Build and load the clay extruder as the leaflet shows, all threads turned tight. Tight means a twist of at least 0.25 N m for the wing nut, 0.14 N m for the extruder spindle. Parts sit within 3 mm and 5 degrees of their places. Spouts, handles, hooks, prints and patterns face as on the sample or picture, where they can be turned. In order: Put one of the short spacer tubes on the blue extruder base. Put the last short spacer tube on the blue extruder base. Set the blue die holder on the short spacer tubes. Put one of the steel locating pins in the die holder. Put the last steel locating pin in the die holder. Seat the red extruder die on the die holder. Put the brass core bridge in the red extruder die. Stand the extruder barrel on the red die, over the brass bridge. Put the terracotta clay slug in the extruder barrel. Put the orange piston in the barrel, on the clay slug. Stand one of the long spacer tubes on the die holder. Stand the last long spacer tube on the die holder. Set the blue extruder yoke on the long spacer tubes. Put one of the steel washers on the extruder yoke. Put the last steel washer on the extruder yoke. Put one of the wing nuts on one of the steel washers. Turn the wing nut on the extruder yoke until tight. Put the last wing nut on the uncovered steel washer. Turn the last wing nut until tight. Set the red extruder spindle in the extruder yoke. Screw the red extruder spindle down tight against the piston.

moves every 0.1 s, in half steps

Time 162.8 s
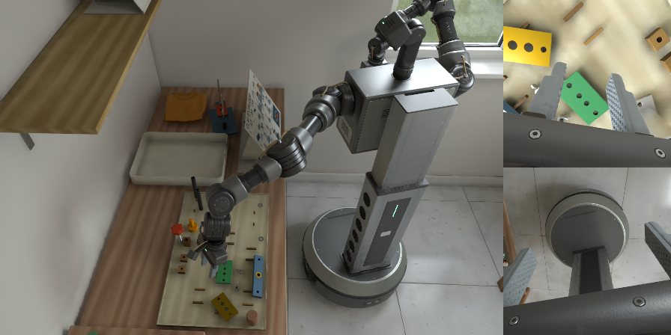C548 R631770623500600500598500522110e684671638 L458786397479597485445501583042e521705446

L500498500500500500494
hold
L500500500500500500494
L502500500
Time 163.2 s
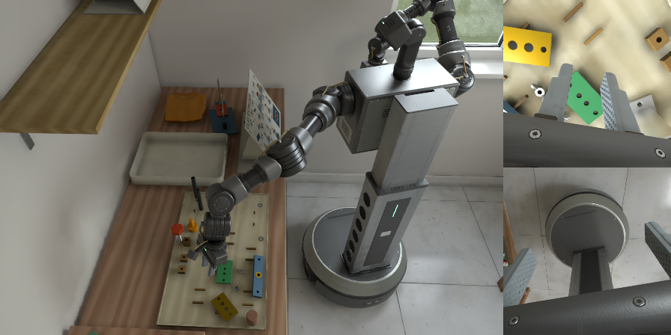C548 R631770623500600500598500522110e684671638 L458786397479597485445501583030e520705446

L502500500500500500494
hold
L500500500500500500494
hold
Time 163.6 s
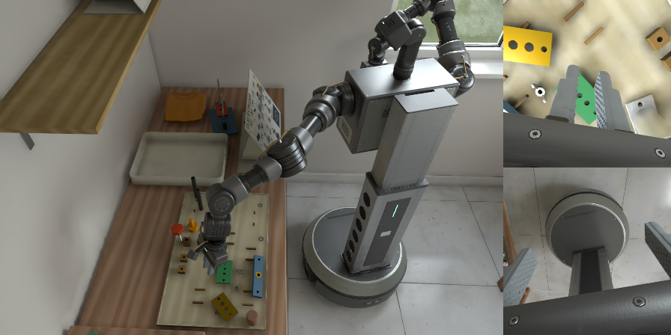C548 R631770623500600500598500522110e684671638 L458786397479597485445501583018e521705445

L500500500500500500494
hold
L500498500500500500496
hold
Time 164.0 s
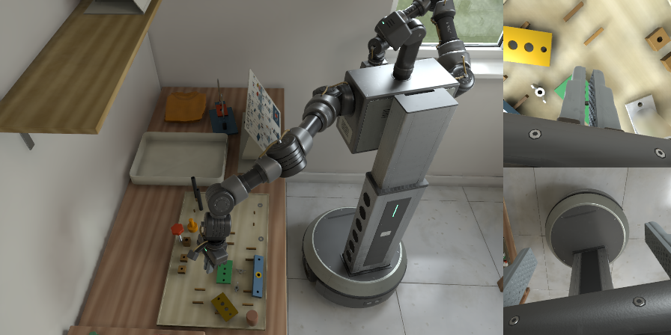C548 R631770623500600500598500522110e684671638 L458786397479597485445501583006e521705446

L502502498500500500540
L511510489500498500540
L523520476500496500540
L541536458500496502540
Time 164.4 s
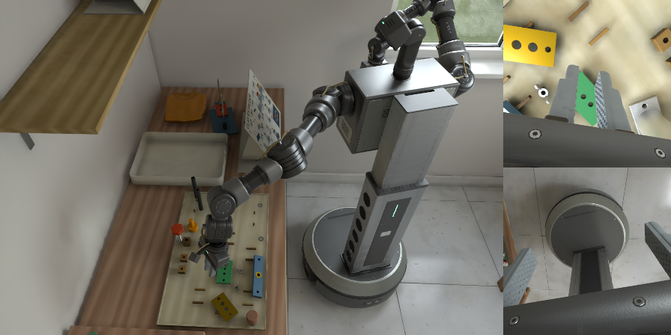C548 R631770623500600500598500522110e684671638 L460788395479597485444501583026e521706445

L555550442502494502540
L560558434502492502540
L557558440500492500540e499568494
L543550457500494500539
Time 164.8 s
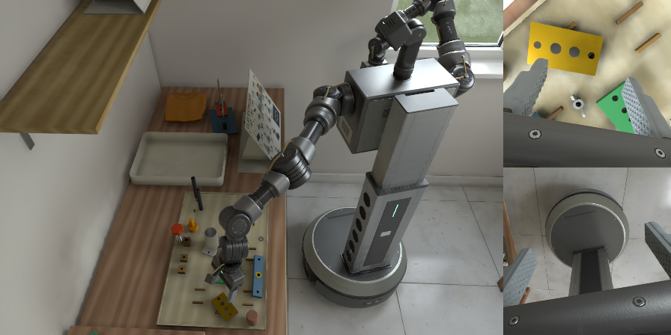C548 R631770623500600500598500522110e684671638 L469797385479597485440499580076e524717443

L527534473
L512516487
hold
hold
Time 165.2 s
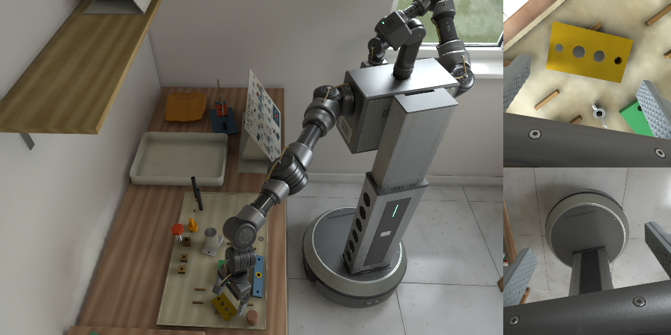C548 R631770623500600500598500522110e684671638 L474803380479597485439499579108e522722443

hold
L500500500
L500508500
L500518500498498500500
L500528500
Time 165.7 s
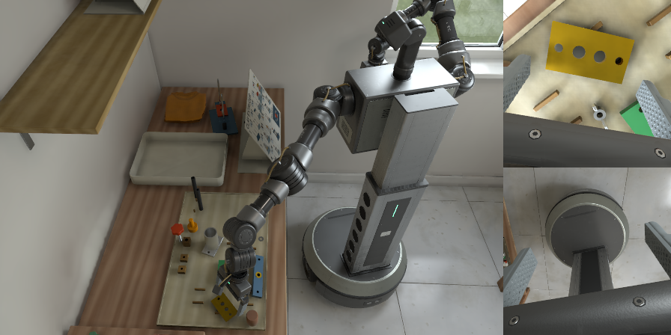C548 R631770623500600500598500522110e684671638 L474805380479597484439500579108e522723443

L500532498
L500528500
L500518500
L500508500
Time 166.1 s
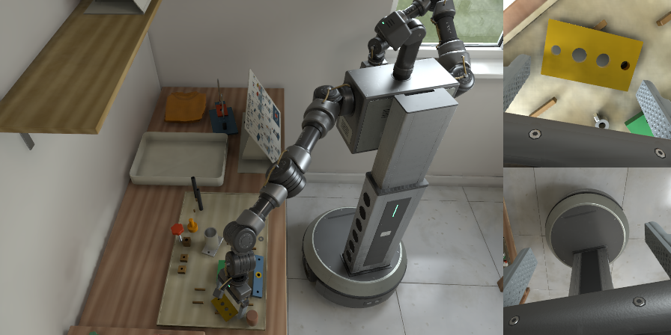C548 R631770623500600500598500522110e684671638 L474810380479597484438500579108e521727444

hold
hold
hold
L500500500500500500493
hold
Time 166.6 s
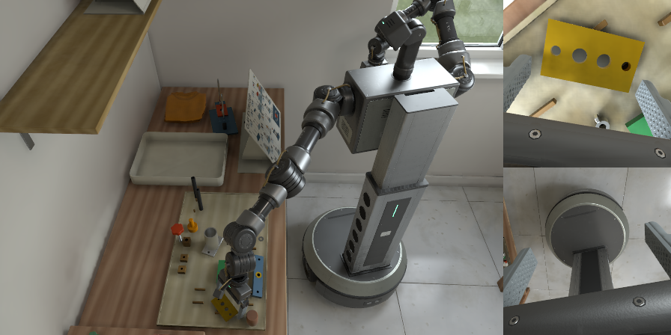C548 R631770623500600500598500522110e684671638 L474811380479597484438500579101e521728444

hold
L500500500500500500493
hold
L500500500500500500493
